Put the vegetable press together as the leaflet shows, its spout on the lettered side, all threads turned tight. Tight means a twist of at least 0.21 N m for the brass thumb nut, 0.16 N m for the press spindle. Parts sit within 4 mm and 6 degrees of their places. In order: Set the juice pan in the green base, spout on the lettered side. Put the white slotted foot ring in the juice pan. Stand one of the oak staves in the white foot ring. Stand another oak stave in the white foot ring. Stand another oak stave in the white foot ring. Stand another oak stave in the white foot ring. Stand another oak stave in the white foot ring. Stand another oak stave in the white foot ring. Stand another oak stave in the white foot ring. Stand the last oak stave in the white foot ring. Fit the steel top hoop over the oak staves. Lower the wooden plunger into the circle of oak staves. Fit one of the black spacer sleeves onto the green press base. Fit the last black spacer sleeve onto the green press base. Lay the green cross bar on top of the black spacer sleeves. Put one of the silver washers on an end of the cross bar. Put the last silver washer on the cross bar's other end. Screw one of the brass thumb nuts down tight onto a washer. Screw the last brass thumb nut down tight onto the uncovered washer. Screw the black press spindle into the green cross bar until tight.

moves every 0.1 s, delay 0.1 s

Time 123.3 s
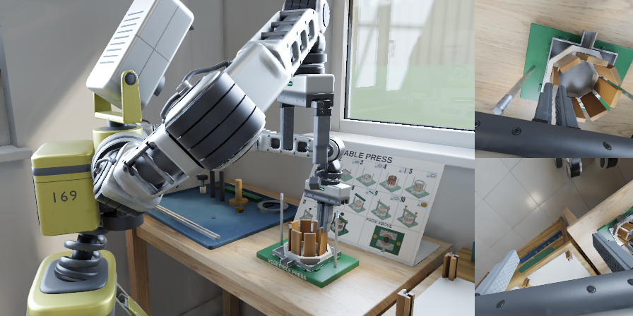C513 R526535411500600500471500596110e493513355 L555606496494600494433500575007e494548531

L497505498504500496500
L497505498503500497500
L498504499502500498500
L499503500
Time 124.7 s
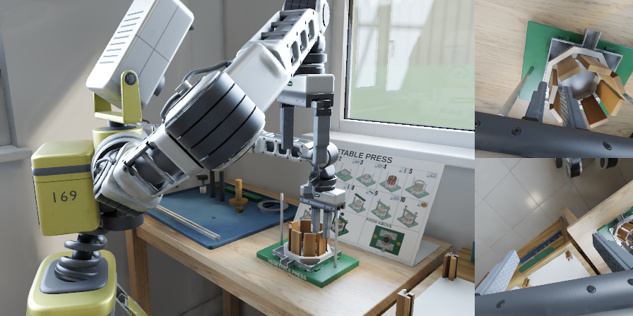C513 R526535411500600500471500596110e493513355 L554609495501600500433500575022e493549534

L499467500
L500465501
L499473506500498500500
L497484513500494500500
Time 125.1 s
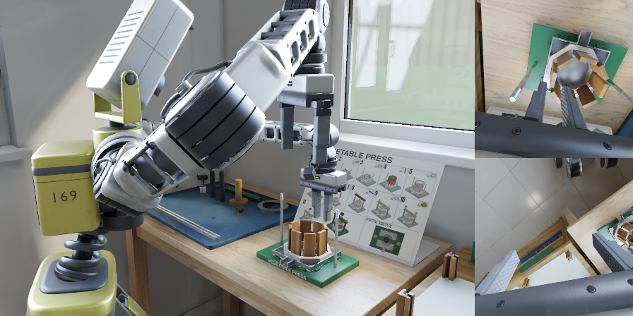C513 R526535411500600500471500596110e493513355 L554595495501600500433500575022e493542534

L493494524500490500500
L491500534500486500500
L489504541499484501500e486498535
L488507544499482501500
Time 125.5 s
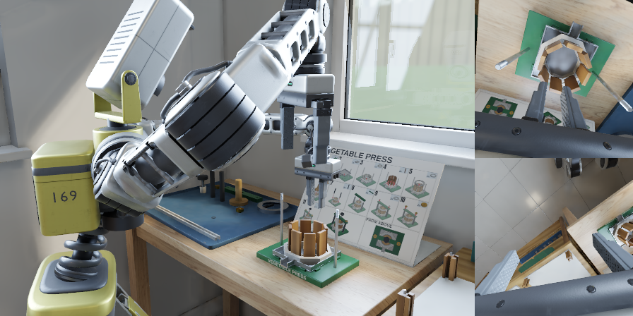C513 R526535411500600500471500596110e493513355 L551591505501600500423501564022e490540544

L488508545500482500500
L488510545500482500500
L488510545500481500500
L488510545500482501500
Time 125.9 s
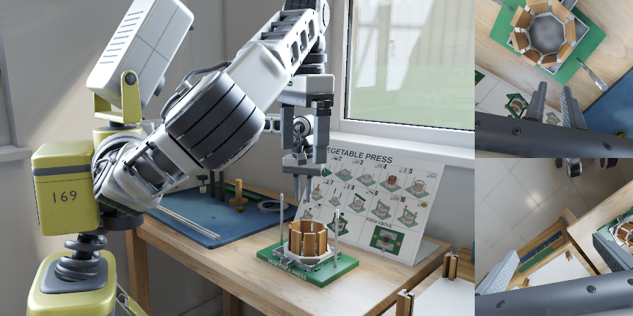C513 R526535411500600500471500596110e493513355 L545595525501600500409501540022e481540559

L488511545500482501500
L488511545500482500500
L488511545500482500500
L488512545500482500500
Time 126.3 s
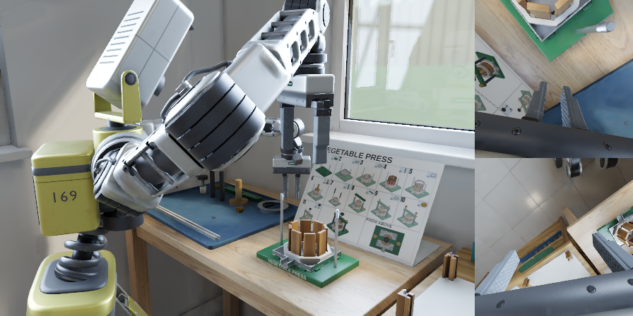C513 R526535411500600500471500596110e493513355 L539600545501600500401501513022e471543570

L488513545500482500500
L488513545500481501500
L488512545500481501500
L488513545500482500500
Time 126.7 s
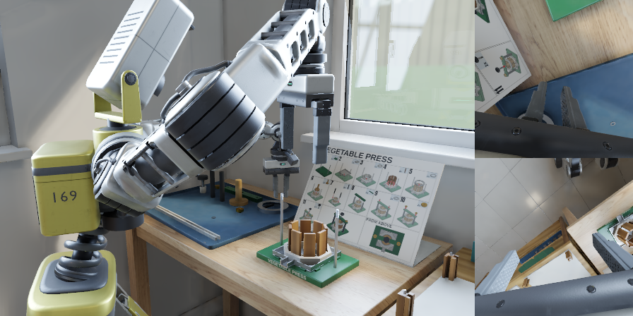C513 R526535411500600500471500596110e493513355 L534605565500600500401500484022e462546577

L488514545500482500500
L488515545500482500500
L488516544501482500500
L489516542501483500500
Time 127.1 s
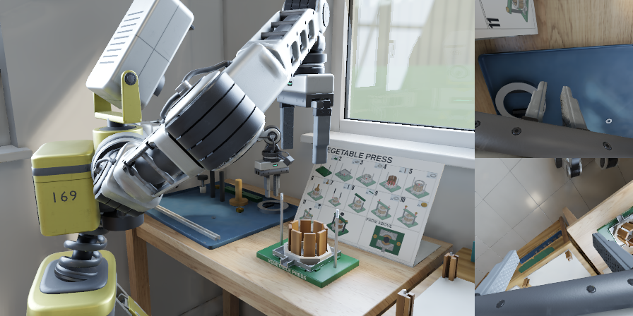C513 R526535411500600500471500596110e493513355 L528611585500600499410500457022e456548581

L490516537500485500500
L492516529500488500500
L496517517501493500500
L499517507501497500500
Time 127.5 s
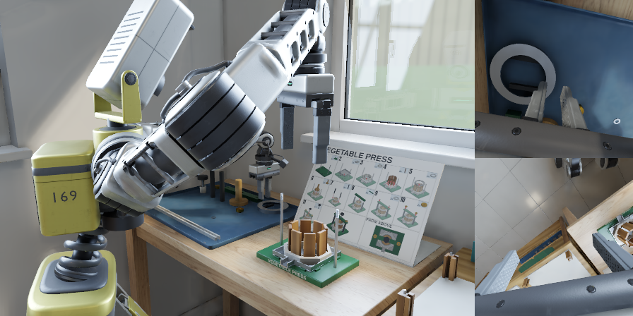C513 R526535411500600500471500596110e493513355 L523619601500600499422499438022e454552582

L500511502
hold
L500500500
hold
hold
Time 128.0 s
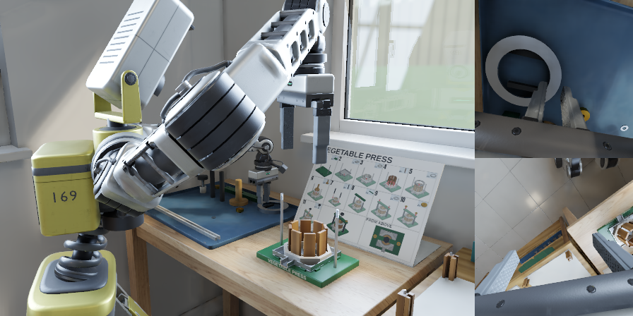C513 R526535411500600500471500596110e493513355 L522623603500600500424500435022e455554581

hold
L500500500500500500511
hold
hold
hold
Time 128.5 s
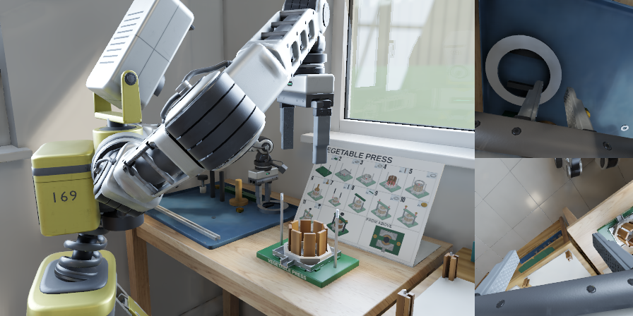C513 R526535411500600500471500596110e493513355 L522623603500600500424500436033e455554581

L500504499
L500511498
L500516498
L500515499
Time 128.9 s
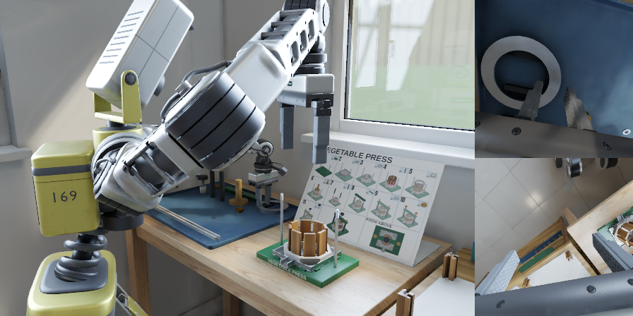C513 R526535411500600500471500596110e493513355 L522627602500600500424500436033e455555581

L500512500
L500509500
L500505500
L500502501
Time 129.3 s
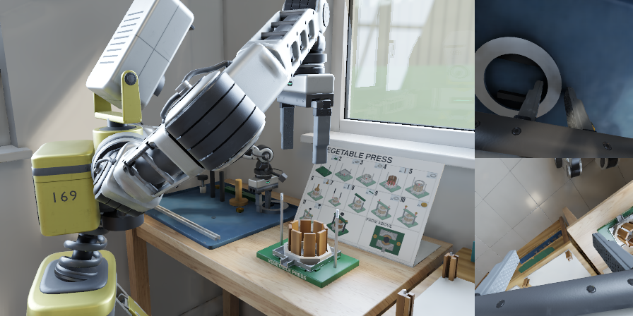C513 R526535411500600500471500596110e493513355 L522632602500600500424500435033e456558580

Le501498500
hold
hold
hold
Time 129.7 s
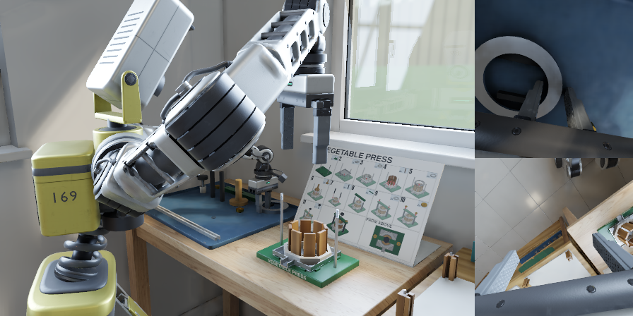C513 R526535411500600500471500596110e493514355 L522632602500600500424500436033e457557580

L500500500500501500467
hold
hold
hold
L500492499
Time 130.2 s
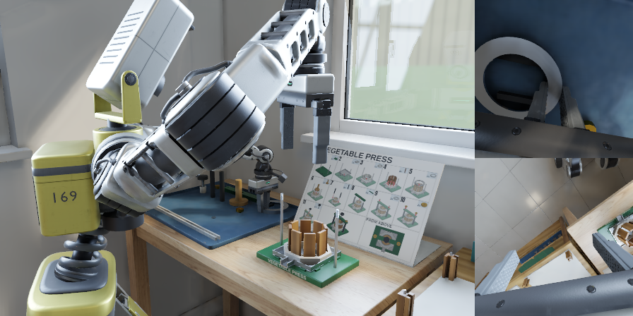C513 R526535411500600500471500596110e493513356 L522632602500600500423500436019e457557580

L501479498
L502466495500503499500
L502457488500507500500
L503454479500511500500
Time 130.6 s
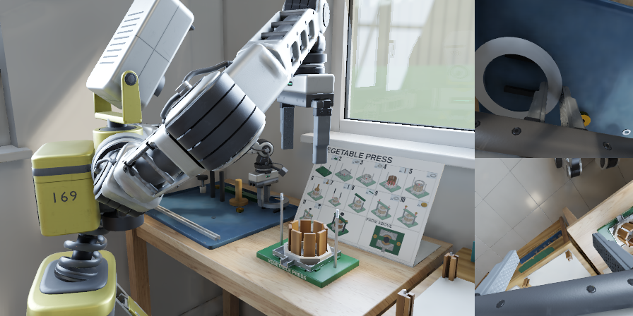C513 R526535411500600500471500596110e493513356 L523623601501600500422500438019e455553582

L504456471500515500500
L506461465499519501500
L507465460499522501500
L508469455500524500500e509484495
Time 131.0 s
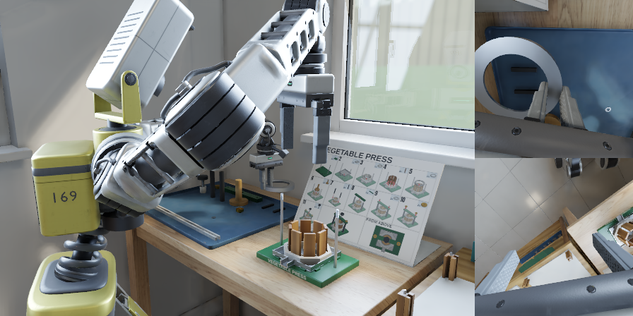C513 R526535411500600500471500596110e493513356 L525604589500600500410500457019e453546583

L508473453500525500500
L508476452500526500500
L508479451500527500500
L508482450500527500500
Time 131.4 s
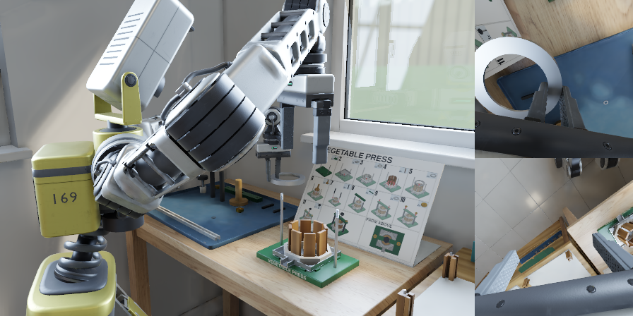C513 R526535411500600500471500596110e493514356 L529592569500600500400500494019e458540580

L509484449499527500500
L509487448499528500500
L509489448500529500500
L509493448500529500500
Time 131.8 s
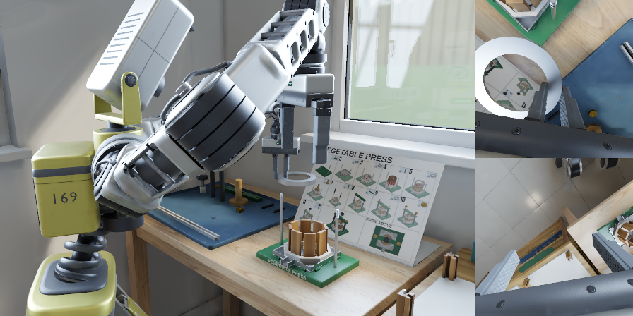C513 R526535411500600500471500596110e493514356 L533585546500600500407500536019e467537574

L509496447500528500500
L508500451500526500500
L507505459499522500500
L506511470499516500500e512501484
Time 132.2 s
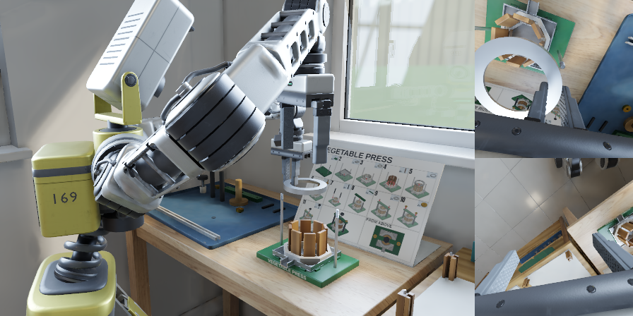C513 R526535411500600500471500596110e493514356 L537583523500600501431499572019e478536563

L503517483500509500500
L501524492500504500500
L501532498
L501532500
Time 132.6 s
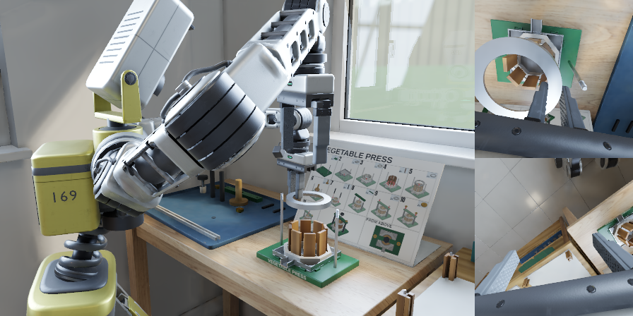C513 R526535411500600500471500596110e493513355 L539590514499600500444499583019e482538558

L500527500
L499517500
L500507501
hold
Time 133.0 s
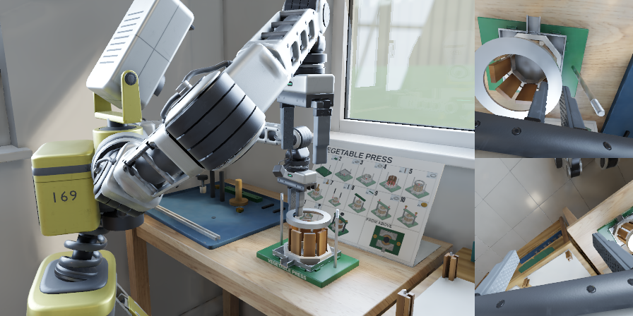C513 R526535411500600500471500596110e493513355 L539602514499600500444500583019e482544558

L500500500
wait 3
L499500500
hold
hold
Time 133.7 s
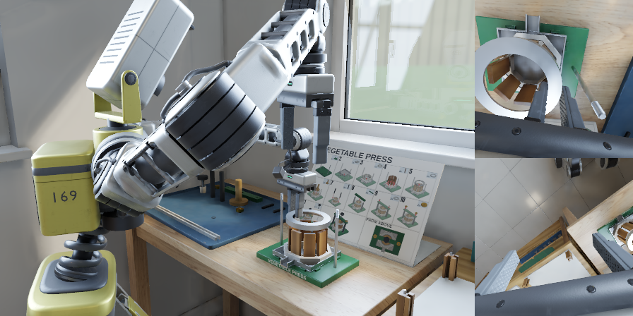C513 R526535411500600500471500596110e493513355 L539602514499600500444500583019e482544558

hold
L500504499
L500508499
L500509500
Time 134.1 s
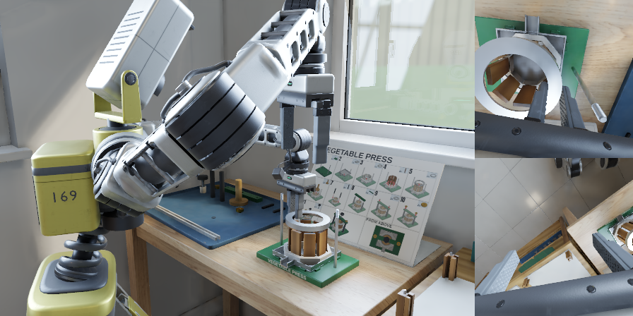C513 R526535411500600500471500596110e493513355 L539604514499600500444499583019e482544558

L501506500
L500505500
L500506500
L500506500
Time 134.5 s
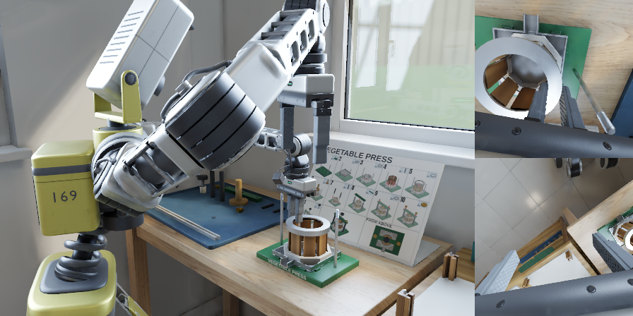C513 R526535411500600500471500596110e493513355 L539607514499600500444500583019e482546558

L500505500
L500503500
hold
hold
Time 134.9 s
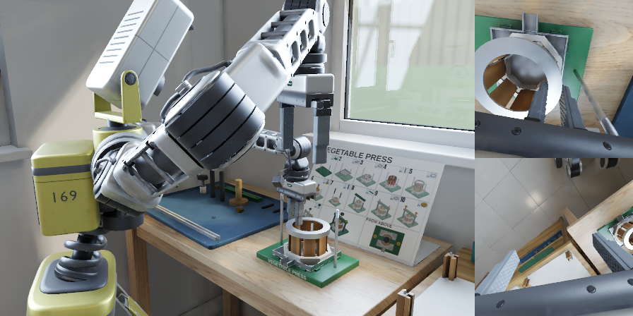C513 R526535411500600500471500596110e493513355 L539608514500600500444500583019e482547558

L500501500500500500522
hold
hold
hold
L500492500
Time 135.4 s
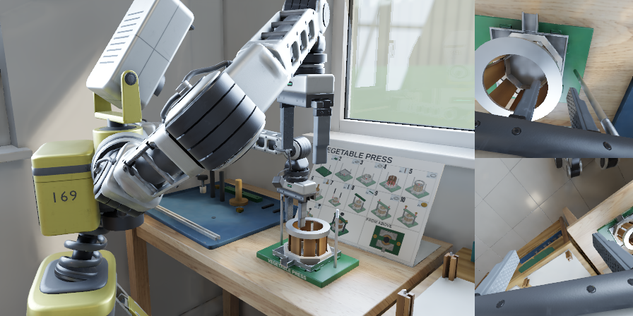C513 R526535411500600500471500596110e493513355 L539609514500600500444500583041e482547558

L500480500
L500467500
L500458500
L500457500
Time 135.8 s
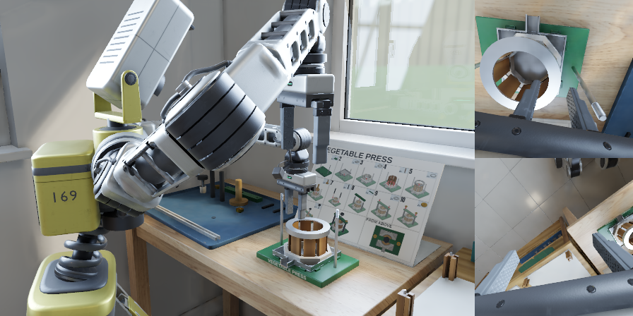C513 R526535411500600500471500596110e493513355 L539600514500600500444500583041e482543558

L500463500
L498473506500499500500
L494484516500497500500
L491493528500494500500
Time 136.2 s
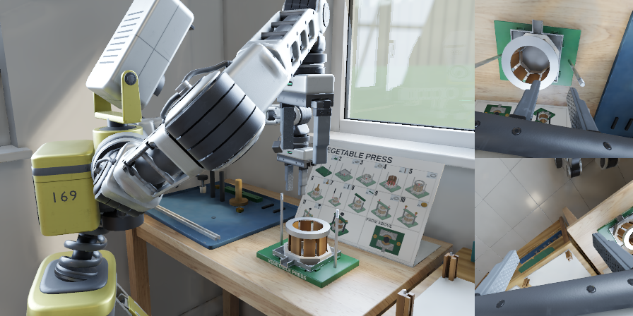C513 R526536411500600500471500596110e493513355 L539584515500600500443500582041e481536558

L488497539500491500500
L485500546500490500500
L483502549500489500500
L483503550500488501500
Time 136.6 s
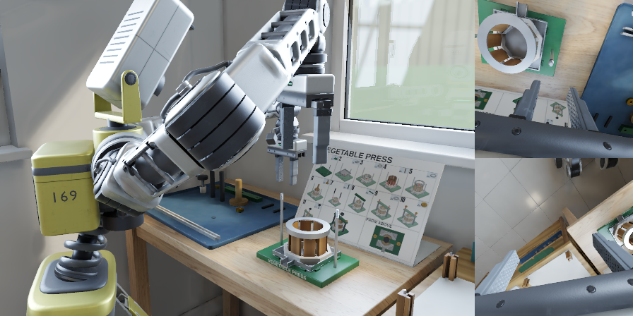C513 R526535411500600500471500596110e493513355 L533582531500600500434500575041e472536569

L483504551500488501500
L483505551500489500500e468501522
L483505551500489500500
L483505551500489500500
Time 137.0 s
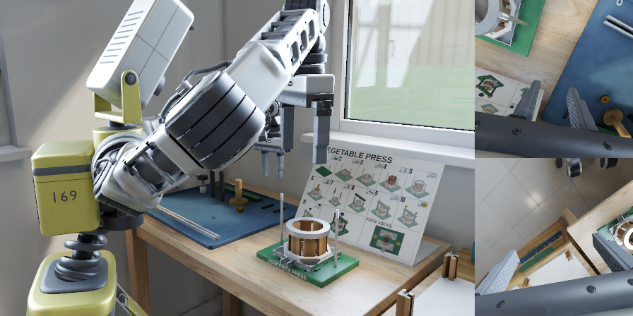C513 R526535411500600500471500596110e493513355 L525584554500600499421500562041e458537580

L483507551500489500500
L483507551500488500500
L483507551501488501500
L484507551501489501500
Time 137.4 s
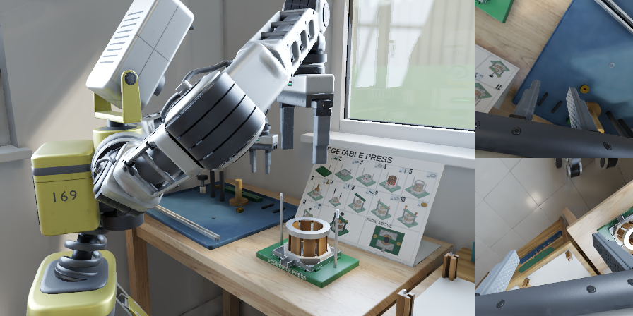C513 R526535411500600500471500596110e493513355 L517587576500600499412501547041e446540586

L484508551500489500500
L483509551500489500500
L483509550501489500500
L484510549501489500500
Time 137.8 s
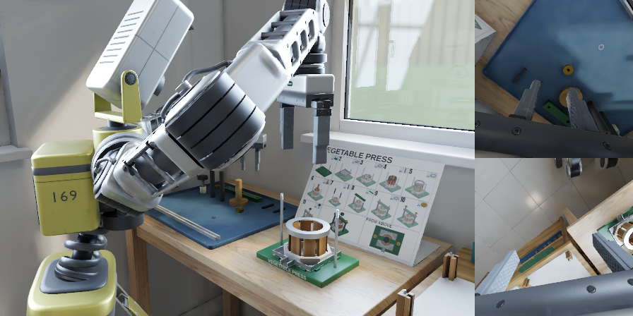C513 R526535411500600500471500596110e493513355 L509590599500600499405500531041e438542588

L484511549500489500500
L485512544500490500500
L488512536501492500500e504501499
L492514525501494500500e505501499
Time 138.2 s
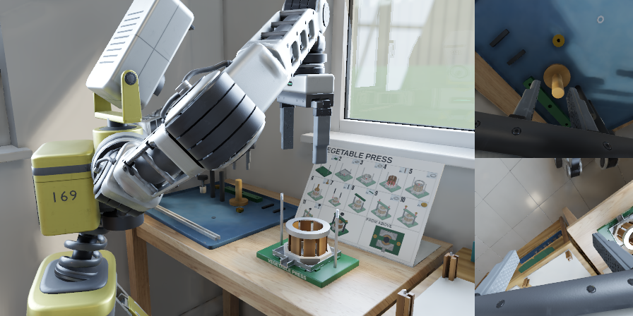C513 R526535411500600500471500596110e493513355 L501595620500600499401500515041e437544588

L497516513
L499514505
L500506501
hold
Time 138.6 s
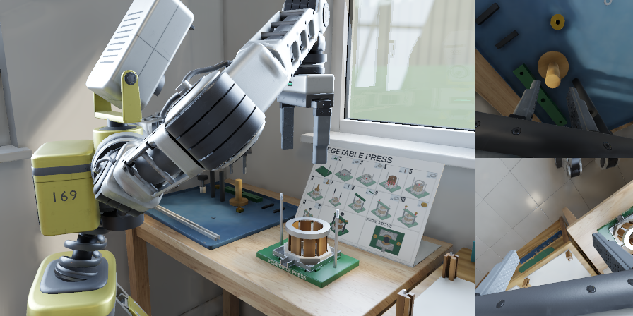C513 R526535411500600500471500596110e493513355 L499602627500600499400500509041e439545588

L500500500
hold
L500505500500499500500
L501513499
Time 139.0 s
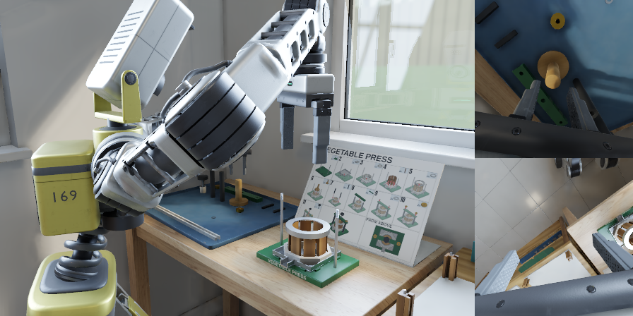C513 R526535411500600500471500596110e493513355 L499602627500600500400500509041e439545588

L502518499
L501518499
L500515499
L500511500
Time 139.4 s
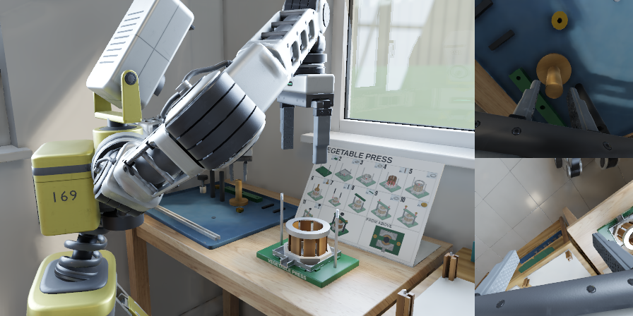C513 R526535411500600500471500596110e493513355 L499610627500600499400500509041e439547588

L500506500
L500503500
hold
hold
